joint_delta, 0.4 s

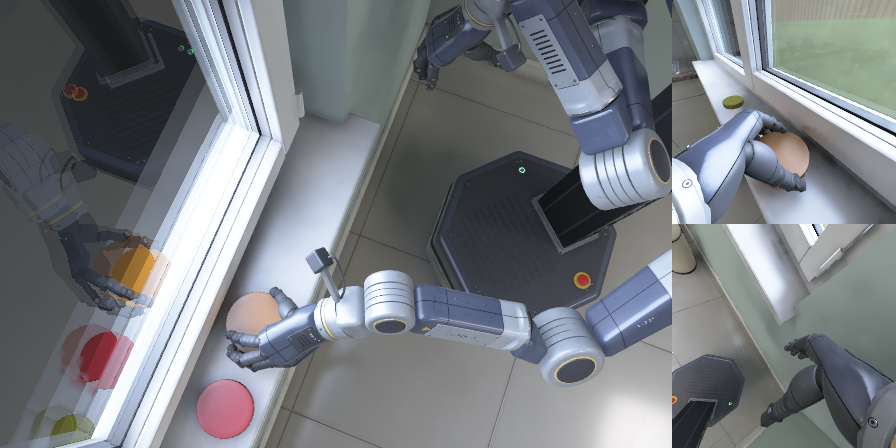R joints -59 98 50 121 -110 -111 -48, 307 -199 122, -40 14 -91, 85 -31 -42, 96, tips 15 -12 123, 21 106 124, 4 106 125, -13 107 122, -28 104 102. L joints 4 66 -40 57 19 -57 70, 755 11 42, 36 -53 -77, -90 -42 -13, 84, tips 17 1 126, 21 -92 128, 3 -103 125, -13 -101 121, -28 -97 106. Torso joints 554. Camera 680 142 970, -10 -23 -97, -92 40 0

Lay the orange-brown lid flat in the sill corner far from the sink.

L500504502501501495499485t499488502i500500500m501509501r500503501l500500500
